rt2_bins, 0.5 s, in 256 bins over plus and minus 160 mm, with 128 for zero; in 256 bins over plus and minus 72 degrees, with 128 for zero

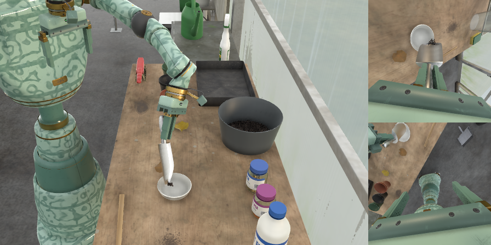R 437 -90 443, 0 0 -100, 0 -100 0, 110. L 643 71 186, 16 -49 -86, 22 -83 51, 16. Camera 1295 -531 872, -56 59 -58, 72 69 1

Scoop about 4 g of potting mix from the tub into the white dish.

0 128 128 128 128 128 128 0 127 144 117 100 139 148 233
